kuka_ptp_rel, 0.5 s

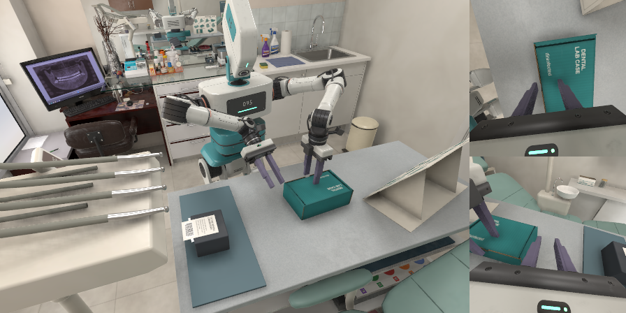R joints 120 26 -120 133 41 -80 118, 509 -90 128, 85 2 -53, 2 -100 0, 34. L joints 112 19 -110 80 -68 81 -40, 512 83 85, 1 0 -100, 99 -12 1, 53. Torso joints 301. Base. Camera 1064 -528 742, -73 36 -58, 47 88 -4

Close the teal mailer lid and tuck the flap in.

R: PTP_REL {A1 0.06, A2 0.07, A3 0.04, A4 -0.04, A5 0.08, A6 0.07, A7 -0.10}
L: PTP_REL {A1 4.40, A2 6.24, A3 -0.74, A4 17.24, A5 -0.03, A6 -2.96, A7 9.71}
L: GRIP(52.8)
